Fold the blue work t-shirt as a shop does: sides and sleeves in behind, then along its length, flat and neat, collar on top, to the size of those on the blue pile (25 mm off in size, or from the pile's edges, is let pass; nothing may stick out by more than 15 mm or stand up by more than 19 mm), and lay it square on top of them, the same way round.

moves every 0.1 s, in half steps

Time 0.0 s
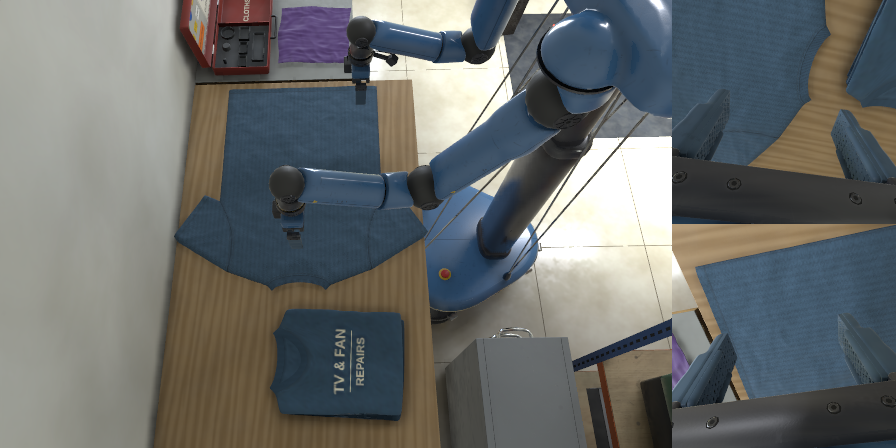C567 R508830498500600500501500400094e586789501 L467810380500600500501500400094e544774388

hold
R502500504500496500500 L506504502500502500500
R504500510500490500497 L512512504500506500500
R504502514500486500500 L518518505500512500500
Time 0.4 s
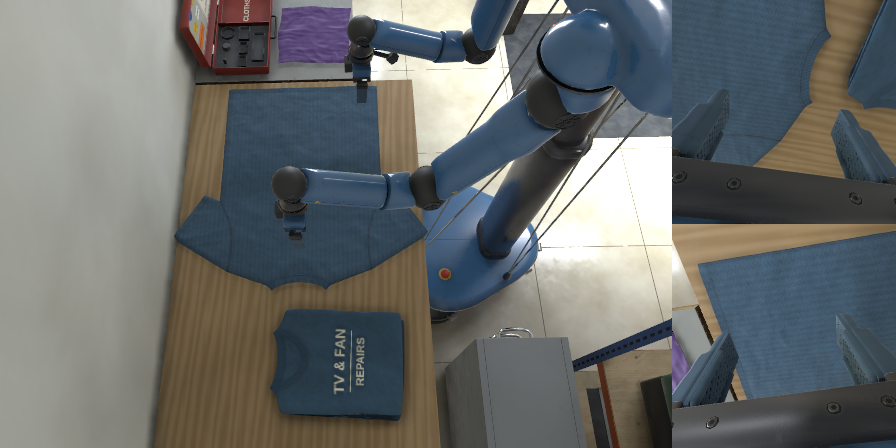C567 R509830500500600500506500400091e587789501 L469812380500600500498500400094e545775388

R506502516500484500497 L524522507500514500496
R505504520500482500500 L528528509500514500500
R505506520500480500497 L530528509500516500494
R507508522500476500500 L532530509500518500500
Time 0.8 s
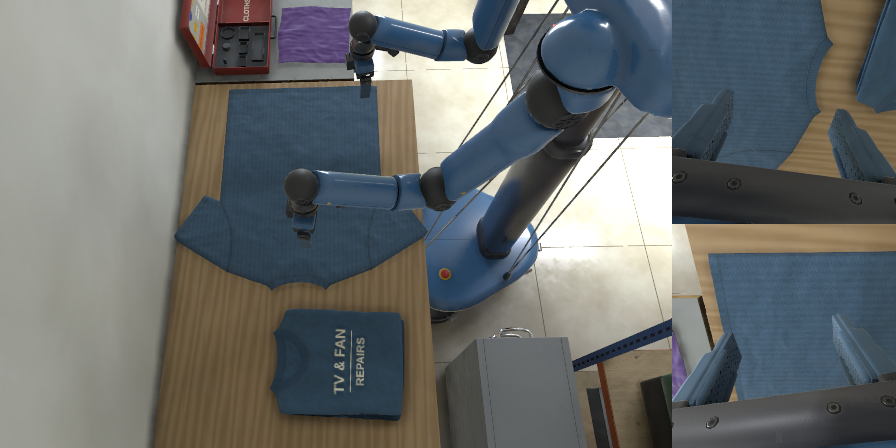C567 R510831504500600500519500402085e588789502 L474817382500600500488500401088e551779390

R507508524500474500497 L536532509500518500500
R507508524500474500500 L540534511500520500500
R507510524500472500497 L540536511500522500495
R507512526502470500500 L542536513500522500500
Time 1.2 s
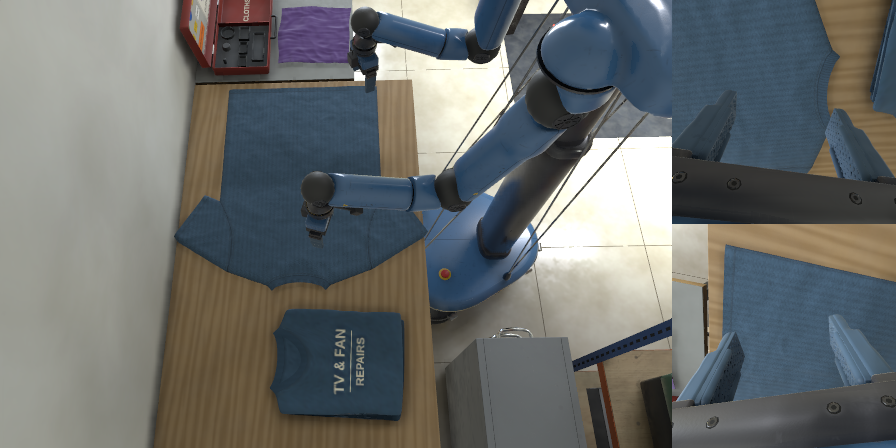C567 R511833510500600500542500409079e589789502 L484826385500600500470500405083e561783391

R507514526502470500496 L546536513500524500500
R507516524500470500500 L548536515500524500500
R505518524500468500497 L550536516500524500495
R505520524500466500500 L550536516500526500500
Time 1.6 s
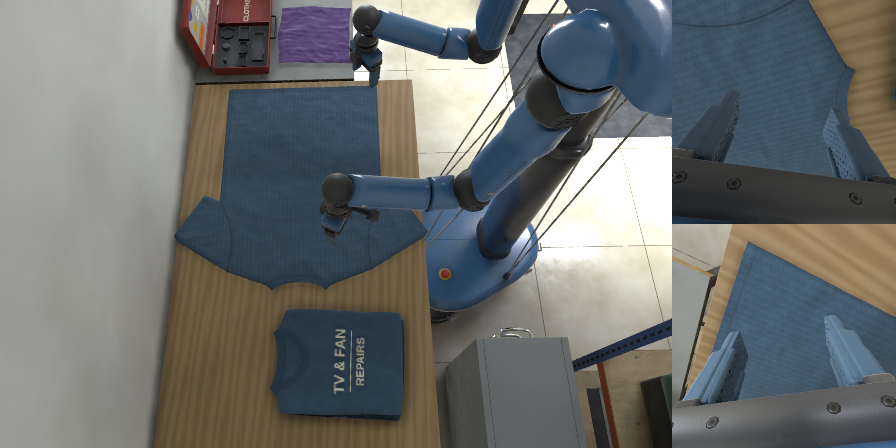C567 R513837515500600500562500422072e590789502 L495834388500600500453500412078e572787392

R505520524500466500496 L552534516500530500496
R507520522500466500500 L553532518500532500500
R505522520500466500496 L557530520500534500496
R503524520500466502500 L557528520500534500500
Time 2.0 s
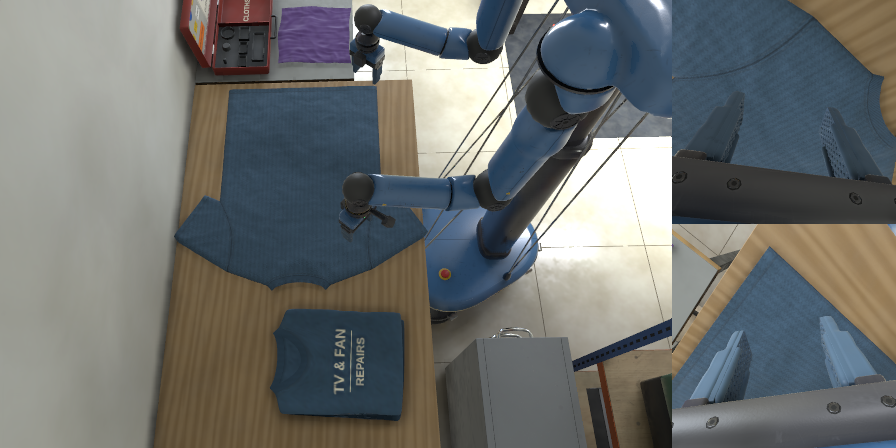C567 R514842520500600499581499441064e591789501 L507841392500600500432500427070e585789393

R503524520502466502497 L559526522500534500496
R504524516502466500500 L557524522500534500500
R504524516500468500496 L557524522500534500496
R502524516500468500500 L555524520500532498500
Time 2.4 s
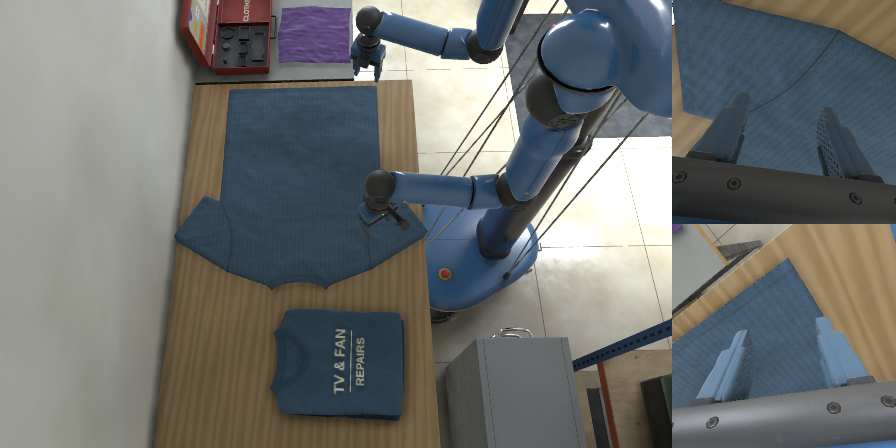C567 R515848524500600500593500464057e591789501 L520847397500600500415499447062e598789393

R502524514500468500500 L555524520500532498497
R502524512500470500500 L553526518500532500500
R500524510500474500500 L550526516502530500497
R500524508500480500500 L546524513502528500500
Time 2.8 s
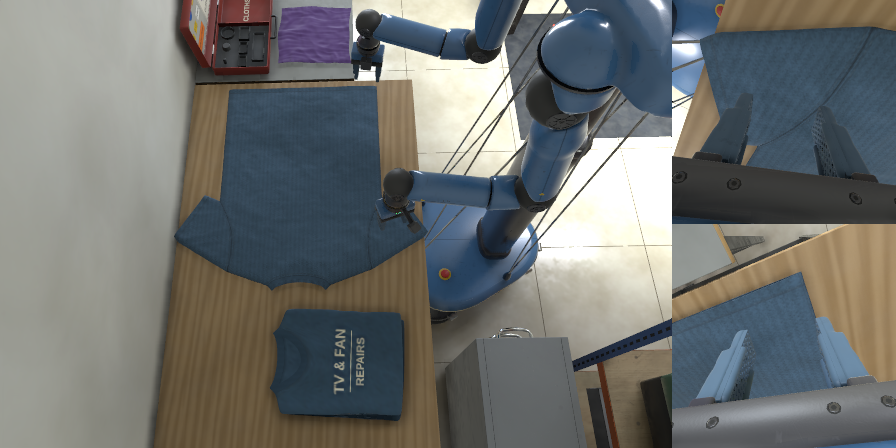C567 R515853527500600499599500485057e590789502 L531853401500600500405500469056e609787392

R500524508502484500497 L544524511500526500500
R500524508502486500497 L538526509500524500500
R500526506500488500497 L534528507500522500500
R500524506500490502497 L530526507500520500500
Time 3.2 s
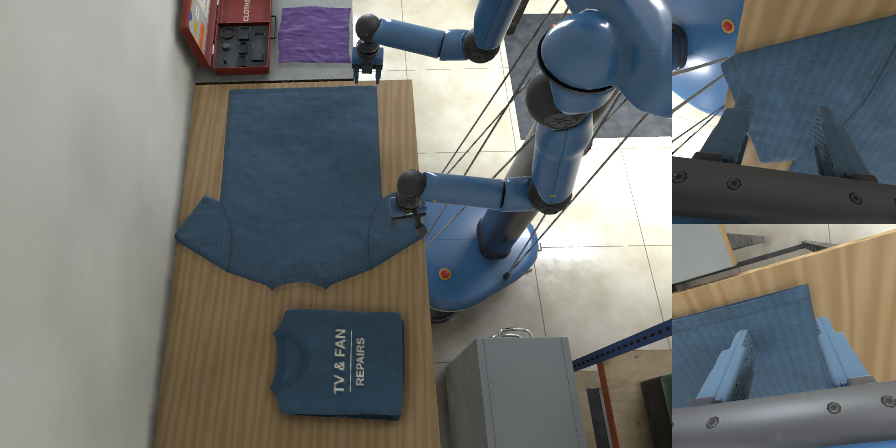C567 R515858528501600500600499494057e589789502 L538858402500600500401500484056e616786390

R500522504500492502497 L526524505500518500500
R500520502500492500500 L524524505500516500500
R500518502500492500500 L520522503500514500500
R500512502 L514514500500508500500
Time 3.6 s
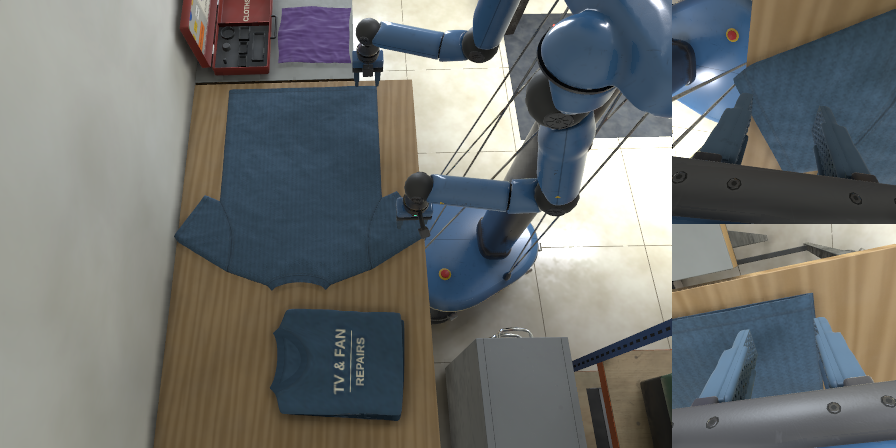C567 R515864529500600500600500501054e588789502 L544864403500600500400500498056e620785388

L506504500500504500500
hold
hold
L500500500
R500506500 L498506500
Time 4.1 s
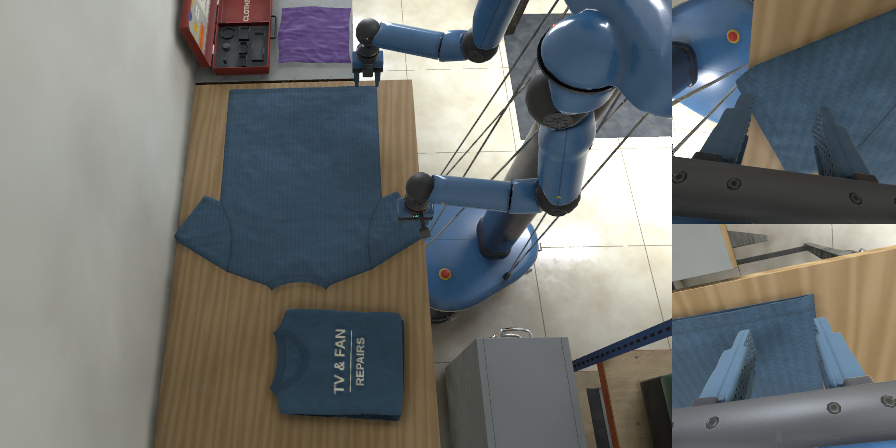C567 R515864529500600500600500501054e588789502 L544864403500600500400500499056e620784388

R500514500 L498514500
R498520500 L498520500
R498522500 L498522500
R498524500 L498524498
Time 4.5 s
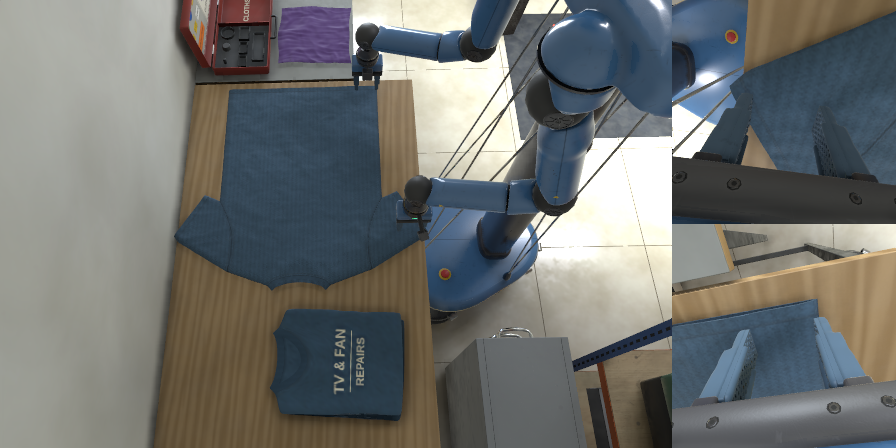C567 R514869529500600500600500501054e587789503 L544869403500600500400500499056e619785388

R498524500 L498524498502498500500
R498520500500498500500 L498520500
R498514500 L498514500500500500500
R500508500 L500508500
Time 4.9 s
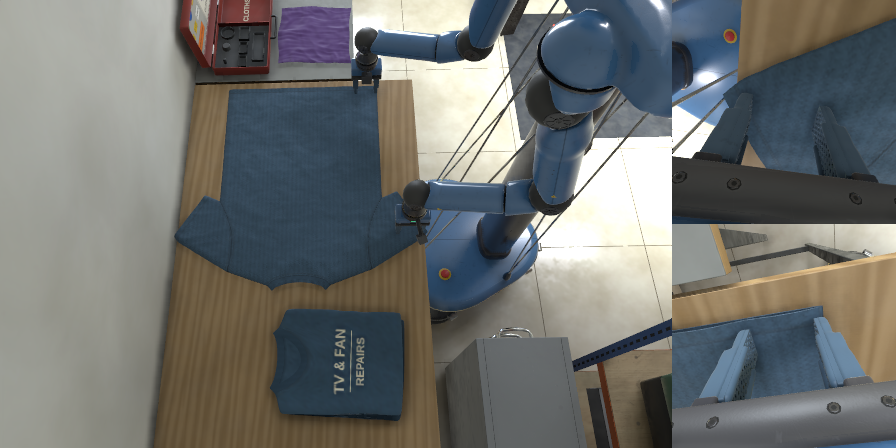C567 R514873529500600500600500502054e585789504 L543873403500600500400500498056e617785389

hold
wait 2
L500500500
R500502500 L500502500
L500504500
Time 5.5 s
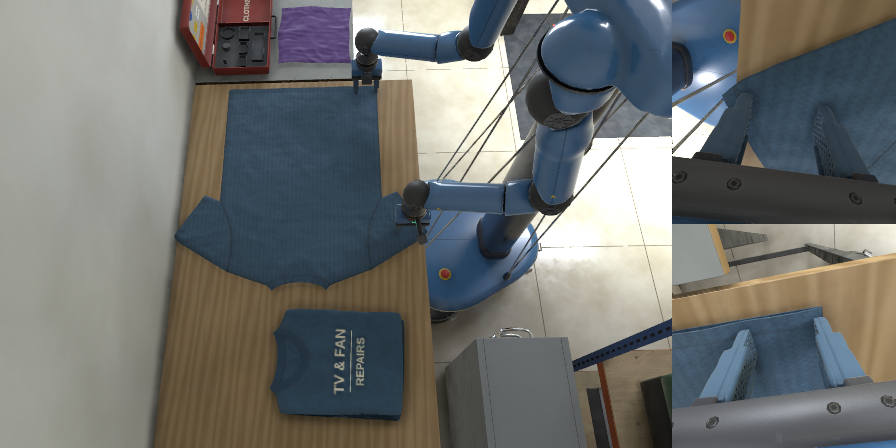C567 R514873529500600500600500502054e585789504 L543873403500600500400500498056e617785389

R500502500
R500502500 L500502500
L500502500
R500502500 L500502500
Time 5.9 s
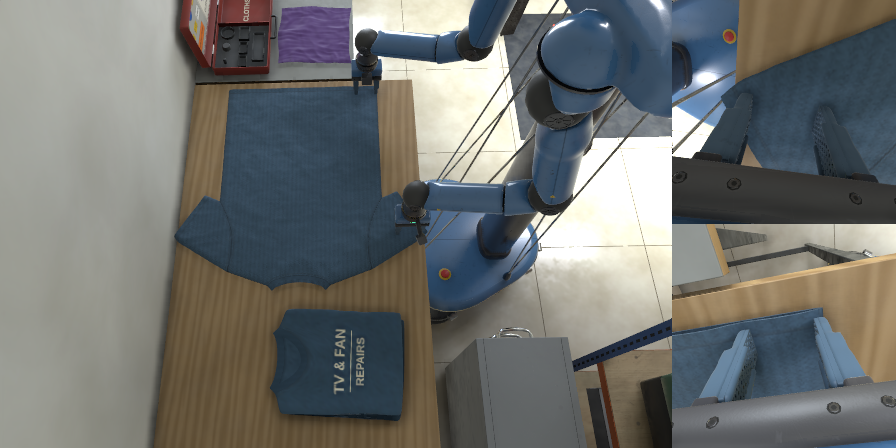C567 R514874529500600500600500502054e585789504 L543874403500600500400500498056e616786389

L500502500500500500497
R500502500 L500502500500500500509
hold
R500502500 L500502500
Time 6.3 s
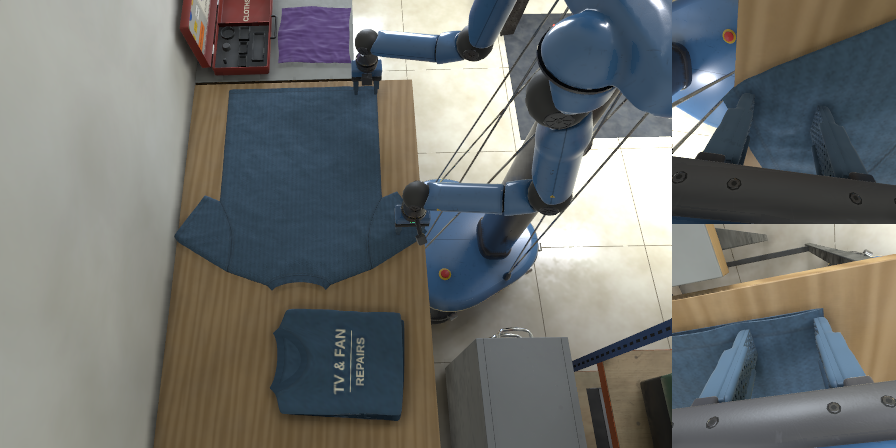C567 R514874529500600500600500502054e585789504 L543874403500600500400500498053e616786389

R500502500
R500502500 L502502500
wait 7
R500502500
L500504500
R500504500
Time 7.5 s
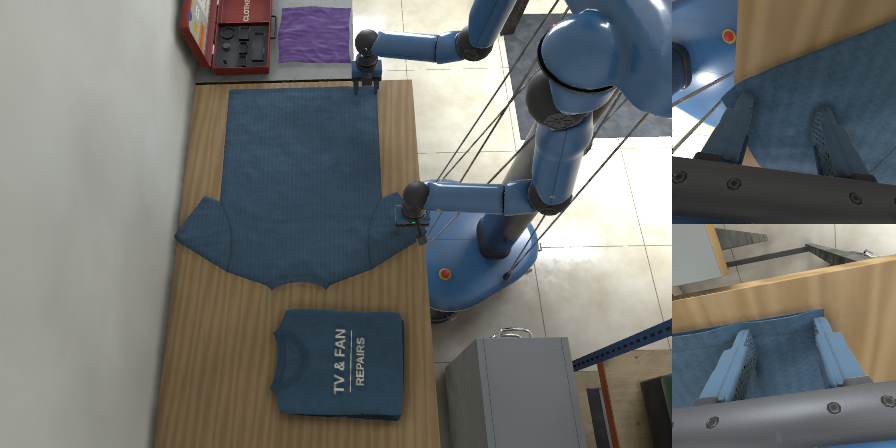C567 R514874529500600500600500502054e585789504 L543874403500600500400500498055e616786389

hold
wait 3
R500504500500500498494 L500502500500500500493
hold
hold
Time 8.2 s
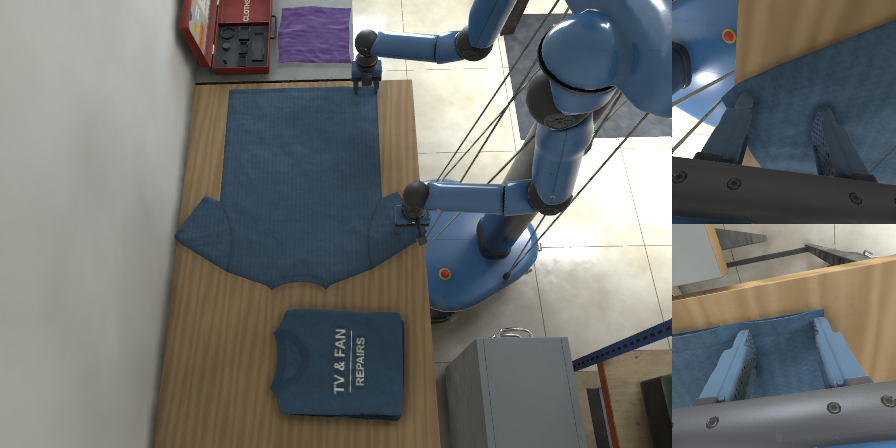C567 R514874529500600500600500502054e585789504 L543874403500600500400500498055e616786389

L500504500500500500504
hold
L502502500
R502504500500500500493 L502502500500500500493
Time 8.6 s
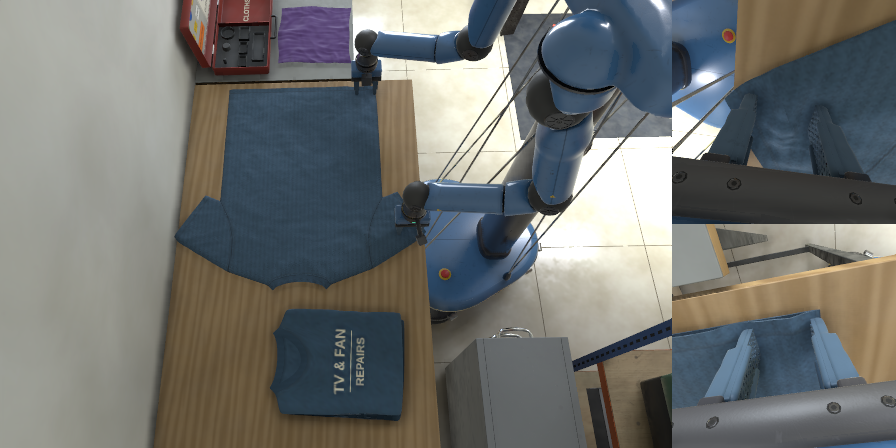C567 R514874529500600500600500502048e584789504 L543874403500600500400500498049e616786389

hold
L500504500
hold
hold
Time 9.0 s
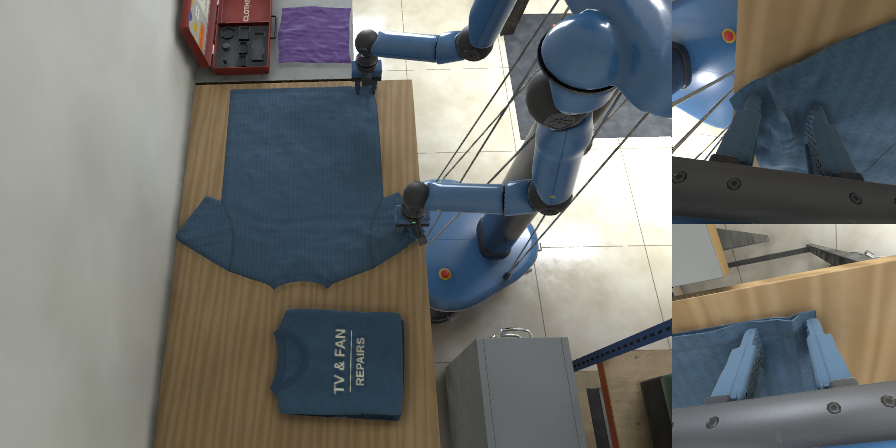C567 R514874529499600500600501502041e585789504 L543874403500600501400500498042e616786389

hold
R502504498500500498493 L500502500500500500493
hold
L502504500
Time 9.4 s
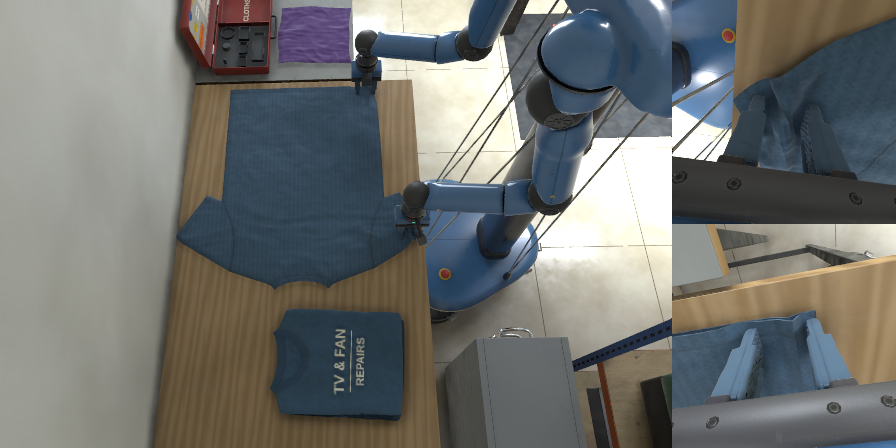C567 R514874529500600500600500502041e585789504 L543874403500600501400500498035e616786389

R502504500500500498504
hold
hold
R502504500498500500493 L502504500500500498493
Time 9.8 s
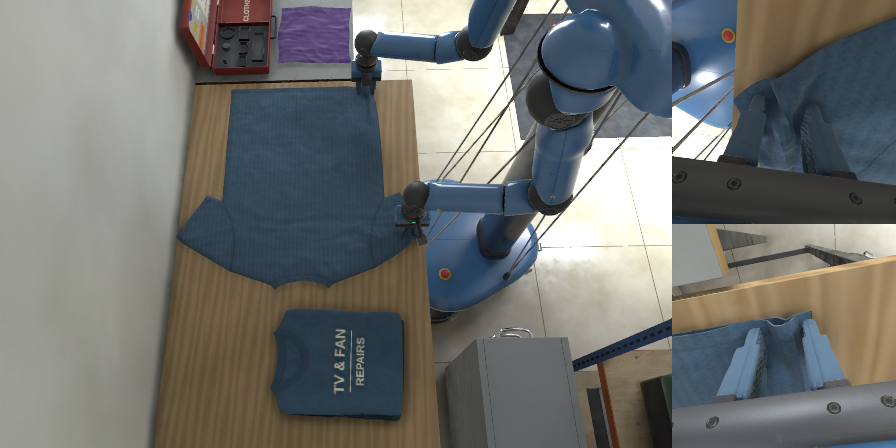C567 R514874529500600500600500502035e585789504 L543874403500600501400500498035e616786389

hold
hold
hold
hold
hold
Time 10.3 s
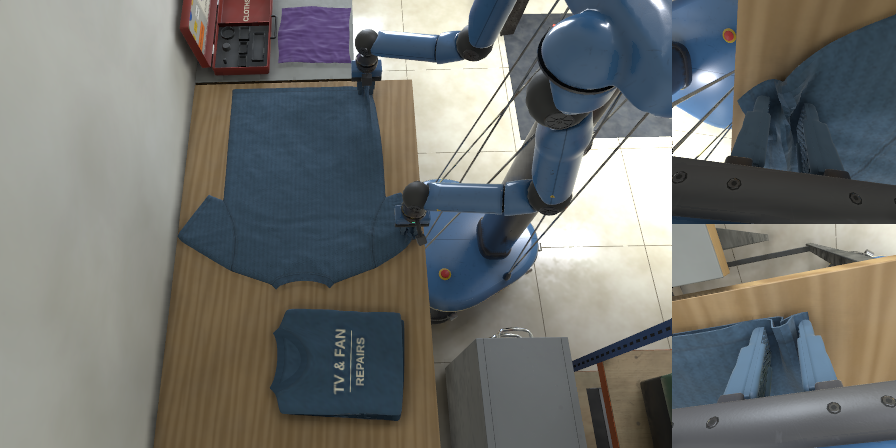C567 R514874529500600500600500502027e585789504 L543874403500600501400500498028e616786389

R502504498500500498493 L502502498500500500493
hold
L500504500
hold
hold
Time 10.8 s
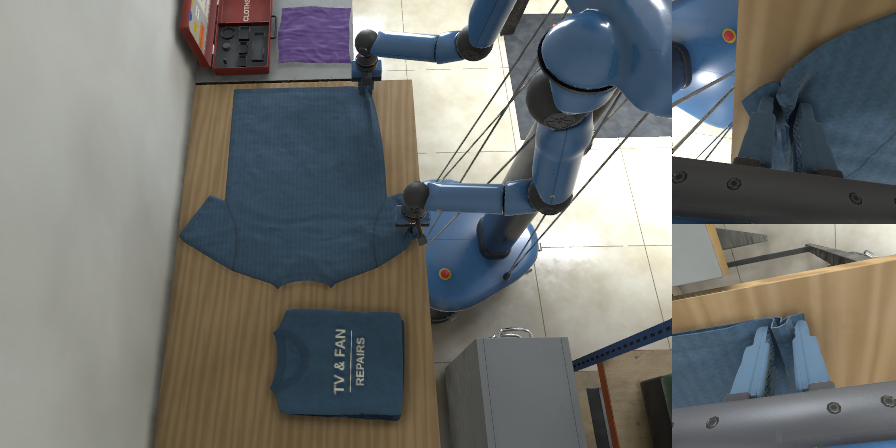C567 R514874529500600500600500502021e585789504 L543874403500600501400500498021e616786389

R500506500
hold
hold
hold
R502504500
hold
hold
hold
hold
R500506500
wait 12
R502504500
hold
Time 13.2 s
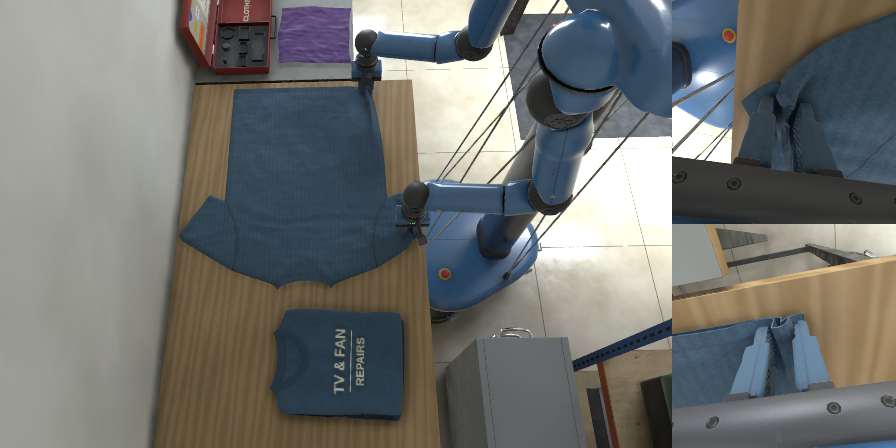C567 R514874529500600500600500502021e584789504 L543874403500600501400500498021e616786389

R500506500
hold
hold
hold
L500506500
L500504500
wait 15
R502506500500500500493 L500504500498500500493
hold
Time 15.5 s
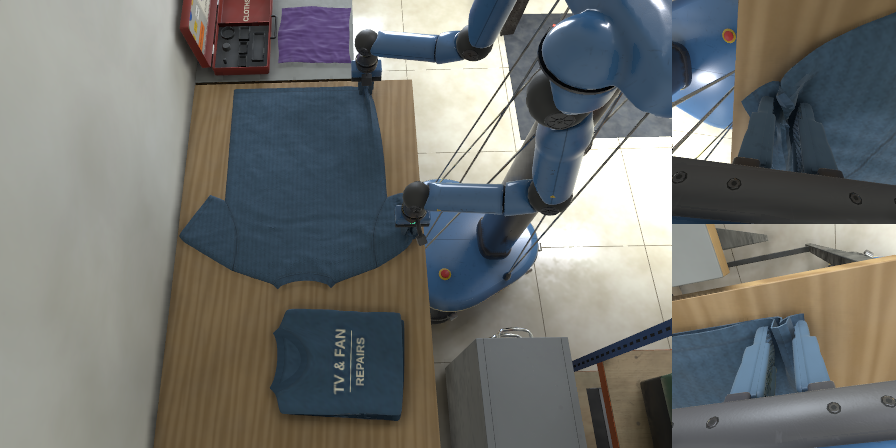C567 R514874529500600500600500502021e585789504 L543874403500600501400500498021e616786389

L500504500500500500493
hold
hold
hold
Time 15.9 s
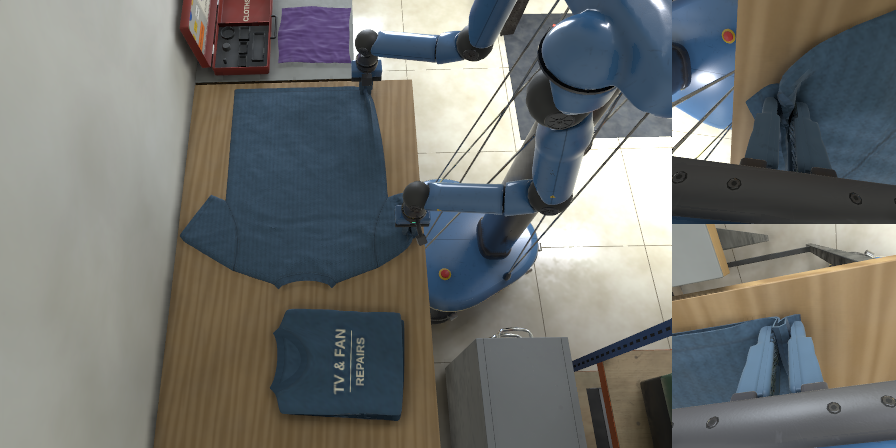C567 R514874529500600500600500502014e585789504 L543874403500600500400500498014e616786389

R502506500500502498494 L502504500500500498494
hold
hold
hold
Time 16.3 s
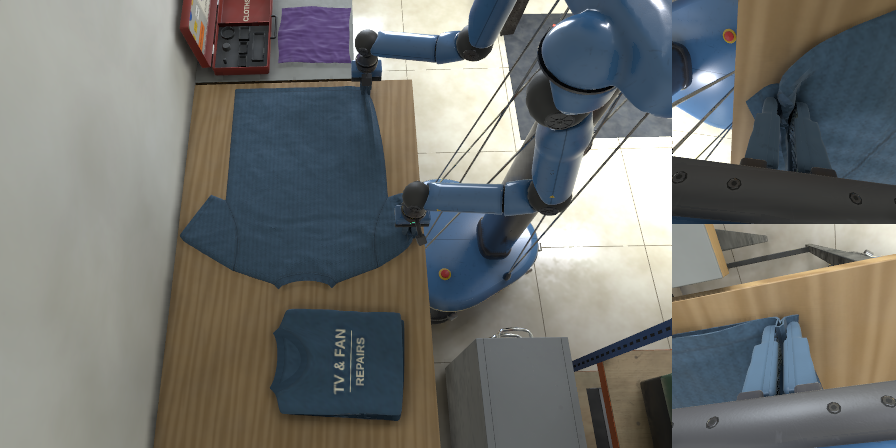C567 R514874529500600500600500501008e585789504 L543874403500600500400500498014e616786389

hold
hold
L500504500500500500495
R500504498
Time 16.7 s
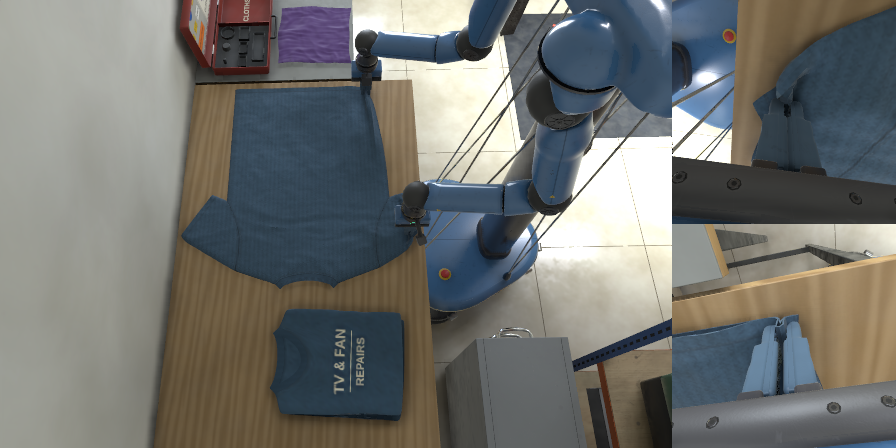C567 R514874529500600500600500501008e585789504 L543874403500600501400500498004e616786389

hold
R500506500
hold
R502504500
hold
R500504500 L502506500
hold
L502504500
hold
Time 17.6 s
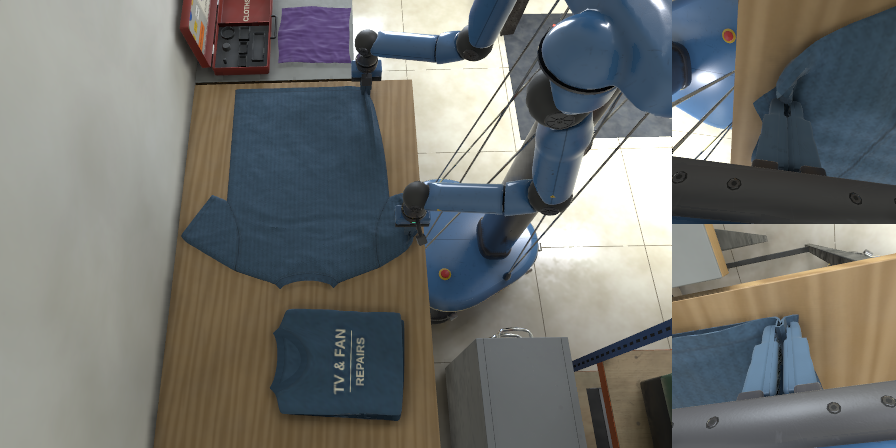C567 R514874529500600500600500501008e585789504 L543874403500600501400500498004e616786389

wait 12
R500506500
hold
R500504500 L500506500
hold
L502504500
hold
hold
hold
hold
hold
hold
hold
R500506500
hold
R500504500
hold
hold
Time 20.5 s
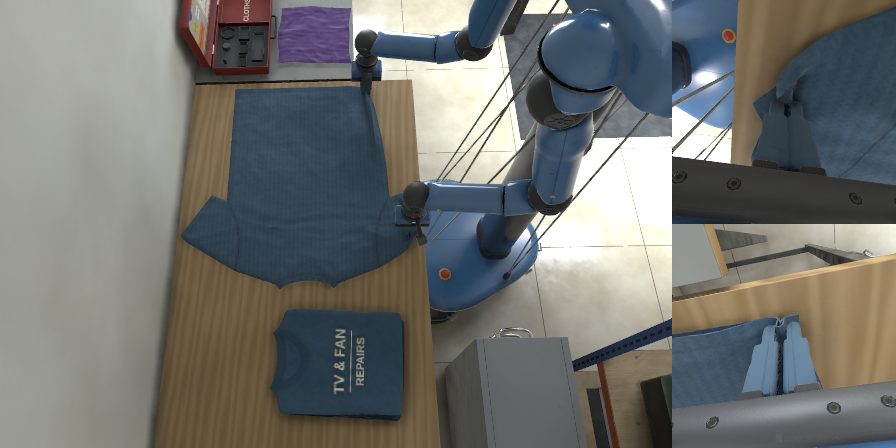C567 R514874529500600500600500501008e585789504 L543874403500600501400500498004e616786389

hold
R500506500
hold
hold
R500504500 L500506500
hold
L502504500
hold
R500506500
hold
R500504500
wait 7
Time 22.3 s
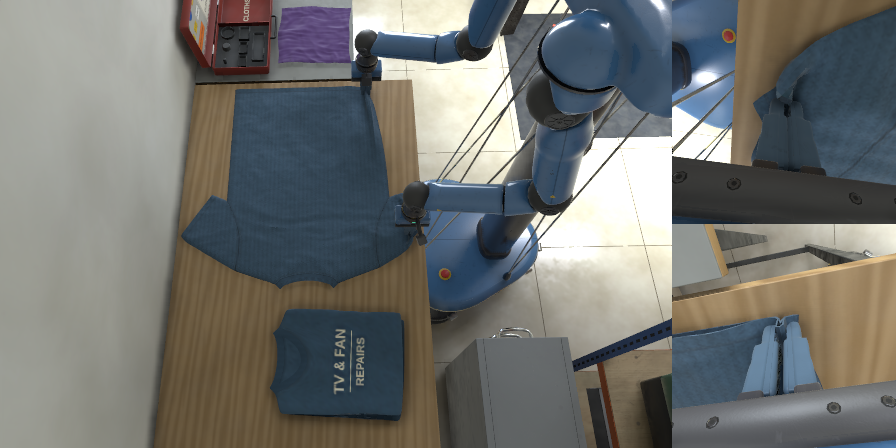C567 R514874529500600500600500501008e585789504 L543874403500600501400500498004e616786389

R500504500500498500500 L502506500498502498500
hold
R500502500 L502504500
R500500500 L502502500
R500498500 L502498500
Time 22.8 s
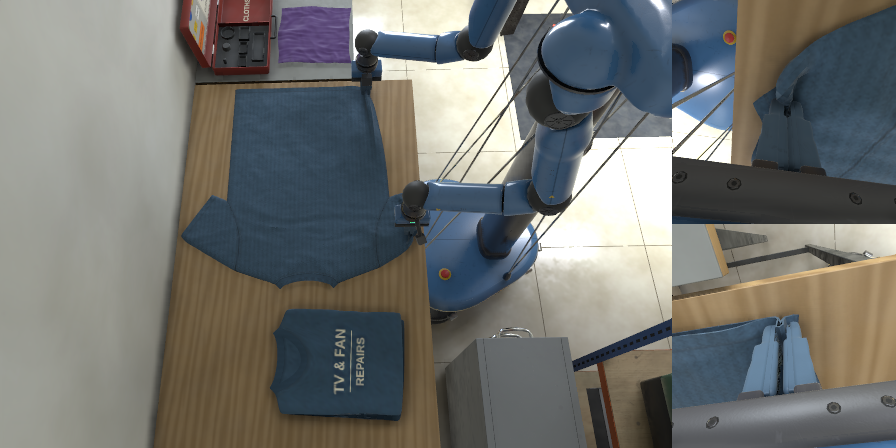C567 R514874529500600500600500502008e585789504 L543874403500600500400500499004e616786389

R500492500 L502494500
R500486500500500500495 L500488500
R500484500 L500482498
R500484500 L502480498
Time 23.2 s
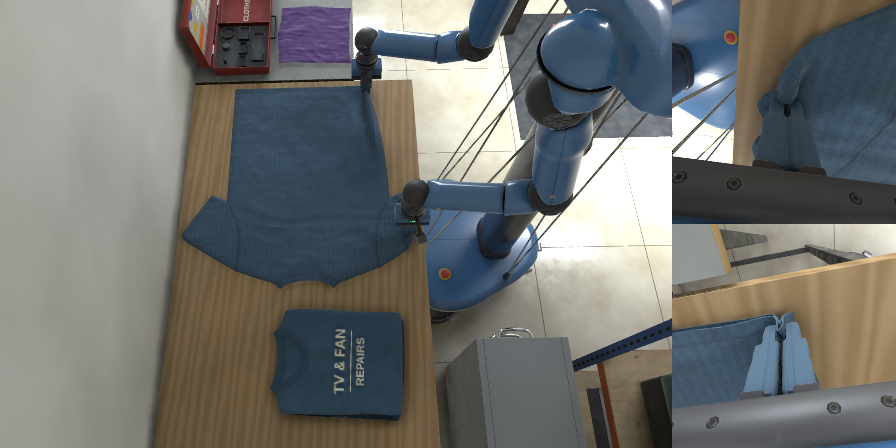C567 R514872529500600500600500502007e586789503 L543872403501600500400501499004e617785389

R500484500 L500480500
R500486500 L500482500
R500492500 L500490500
hold
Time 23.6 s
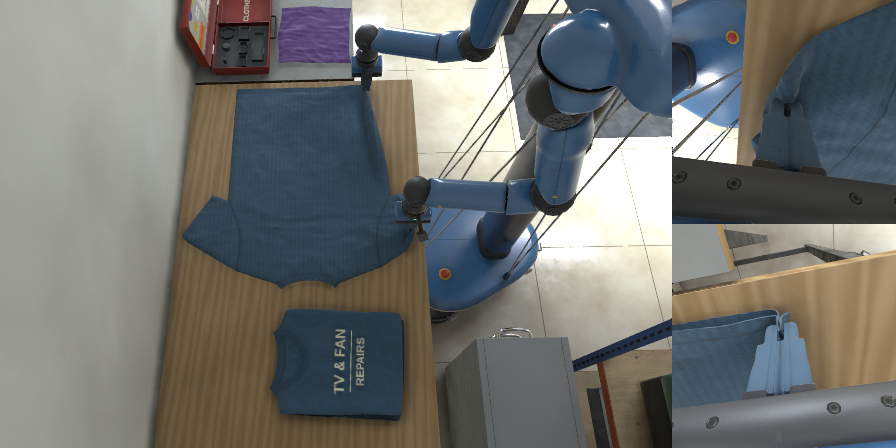C567 R514869529500600500600500502004e586789503 L544868403501600500400501499004e618785389

hold
hold
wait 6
B496500500
B485500500
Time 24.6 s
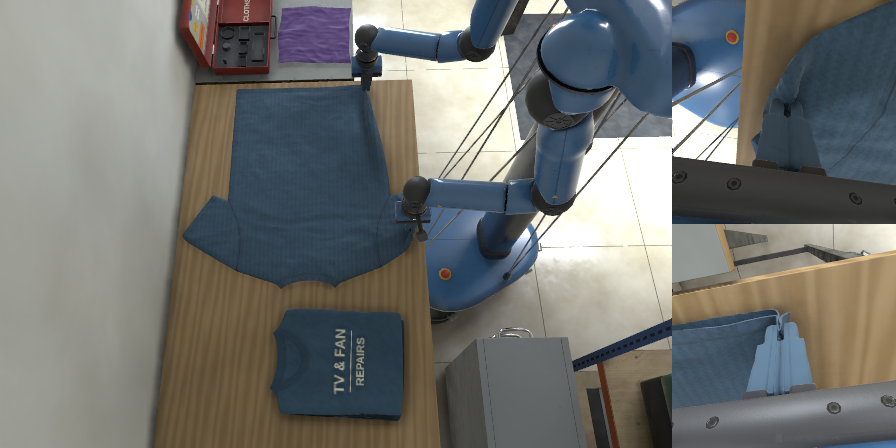C567 R514869529500600500600500502004e587789503 L544868403501600500400501499004e618785389

L502498500 B470500500
B456500500
B447500500
B444500501
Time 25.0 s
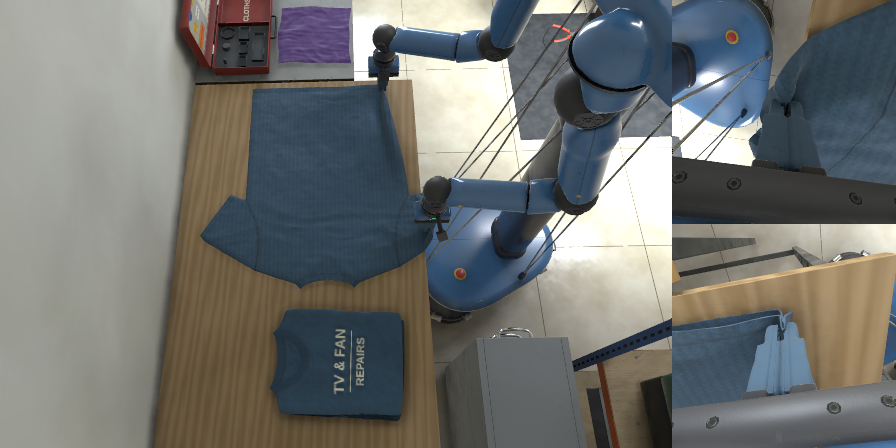C567 R531869529501600500600499502004e604789503 L561868403501600500400501499004e636785389

B448500501
B457500500
B470500500
B486500500
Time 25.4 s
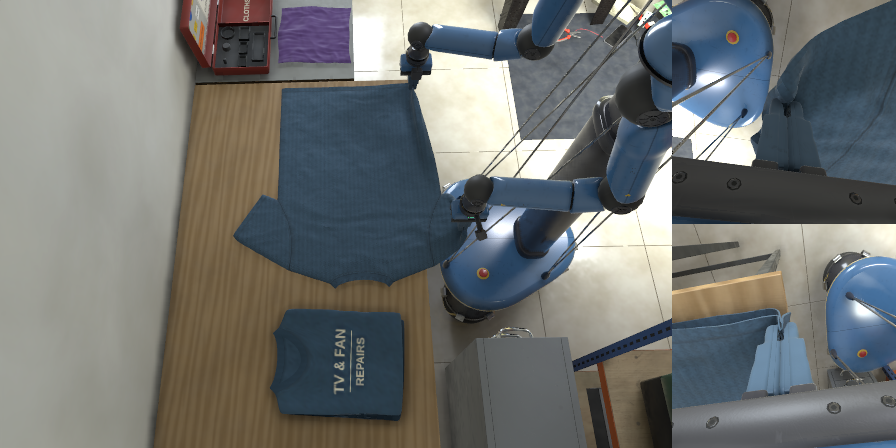C567 R553868529499600500600501502004e624789504 L583868403500600500400500499004e656785389

hold
hold
hold
hold
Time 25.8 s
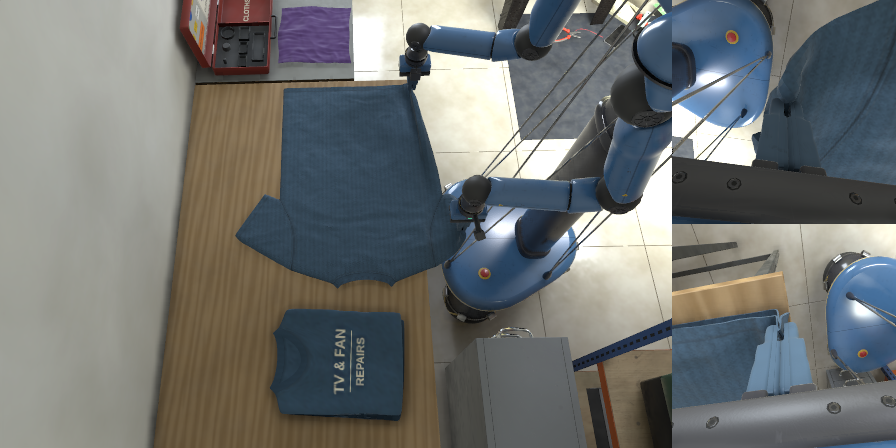C567 R551869529501600500600499502004e624789504 L581868403501600500400501499004e656785389

hold
hold
hold
hold
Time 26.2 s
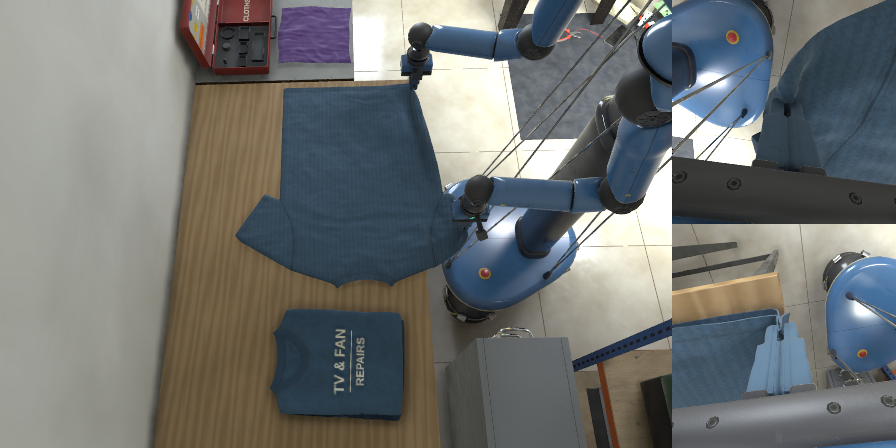C567 R553869529500600500600500502004e625789504 L582868403500600500400500499004e656785389

hold
hold
hold
hold
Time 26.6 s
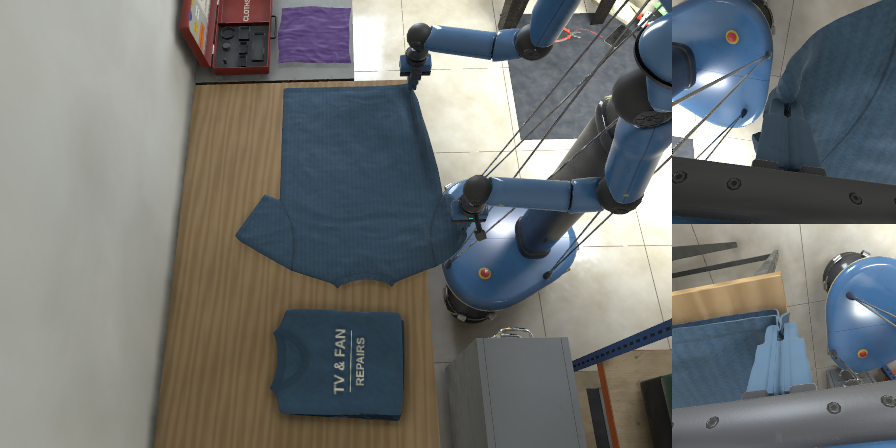C567 R552869529500600500600500502004e625789504 L582868403501600500400501499004e656785389

hold
hold
hold
R498498500 L496490500
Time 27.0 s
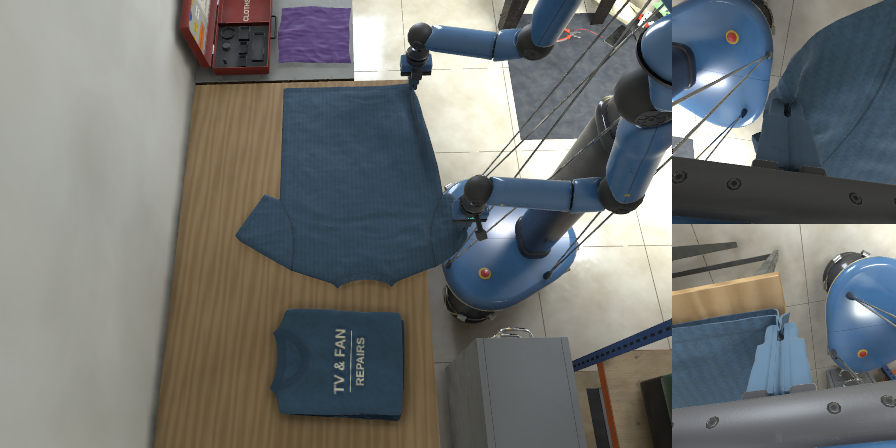C567 R552869529500600500600500502004e625789504 L582868403501600500400501499004e656785389

R496496500500502500500 L494480500
R496494500 L496476500
R498494500 L496472500
R498494500 L494468500
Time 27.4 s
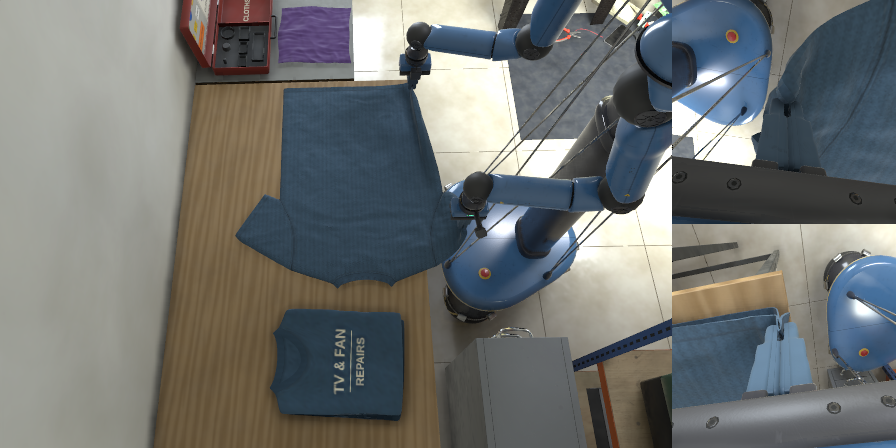C567 R552868529500600500600500501004e624789504 L581864403500600500400500499004e657785389

R498492500 L488466500
R496492500 L484464499
R494492500 L480462499
R492492500 L476462499
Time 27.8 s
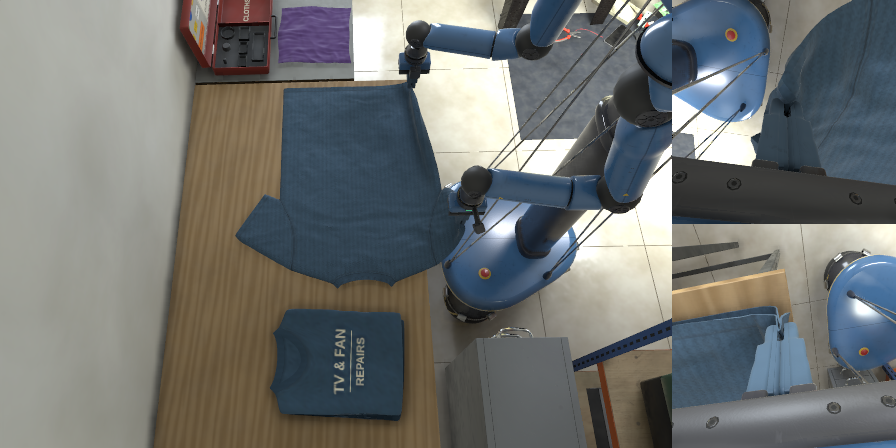C567 R551866529500600500600500501004e624789504 L577855403500600500400500499004e655785390

R492492500 L472464499
R490492500 L468464499500500500500
R490494500 L462464501
R488494500 L460468501
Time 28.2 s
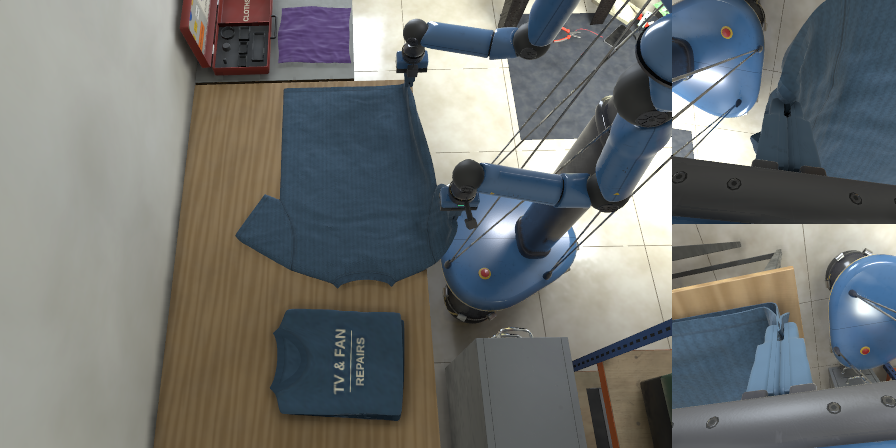C567 R549865529500600500600500501004e622789504 L570847403500600500400500499004e649787391

R486494502 L456472499
R486494502 L454474499
R486496500 L452478500
R486496500 L452480500
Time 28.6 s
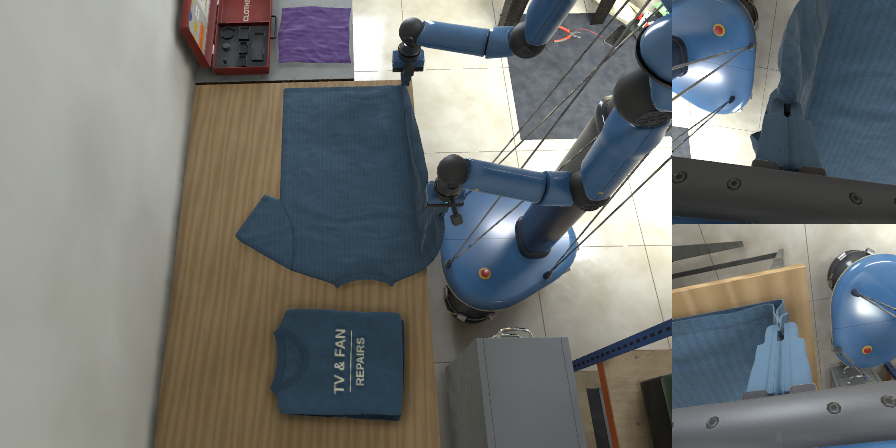C567 R546864529500600500600500501004e620788505 L561842403501600500400500499004e639789393

R486496500500500498500 L452484498500500498500
R486498500500500494500 L454488499500500496500
R486498500500500492500 L454490499500500494500
R486498500500500492500 L456492499500500492500
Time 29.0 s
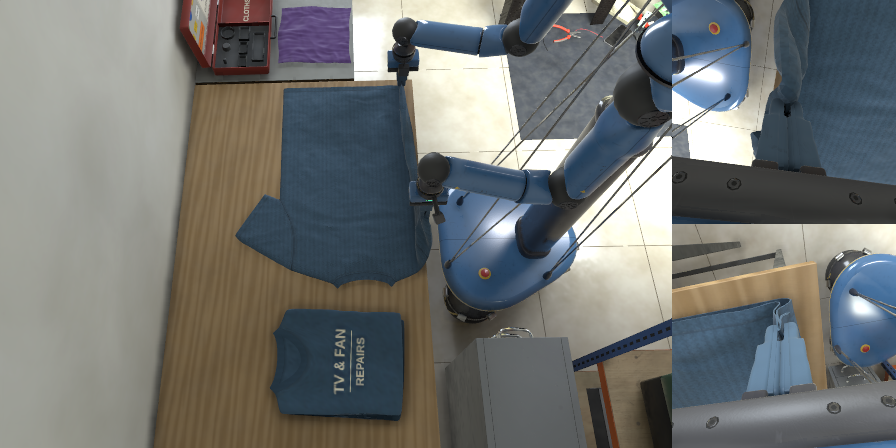C567 R542863529504600500600496501004e615788506 L550838403504600500400504499004e626789395

R488500500500500492500 L460496501500500492500
R490500502500500492500 L466498501500500492500
R494500500500500494500 L472498499500500494500
R496498500 L484498499
